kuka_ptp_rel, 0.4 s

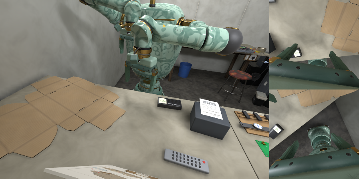R joints 128 7 -96 113 141 -94 130, 347 33 193, 0 0 -100, 0 -100 0, 110. L joints 105 44 -88 106 130 -113 101, 500 197 136, 0 -1 -100, 3 -100 1, 110. Torso joints 240. Base. Camera 925 456 414, -71 -46 -53, -58 81 6

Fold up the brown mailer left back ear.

SET_base({forward 41.8, left 32.2, turn_left 0.27})
